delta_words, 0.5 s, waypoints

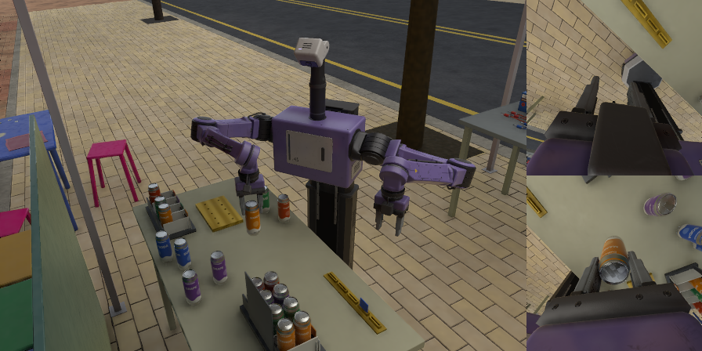R -86 810 1199, 0 100 -1, -99 0 -15, 49. L 353 830 1084, 0 100 0, -82 0 57, 53. Base. Camera 1057, -3 49 87, 100 6 0

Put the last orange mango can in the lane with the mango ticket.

R left 140 up 12 away 103 tipaway 1 ccw 38 close 8 L right 0 tipaway 0 B500500500
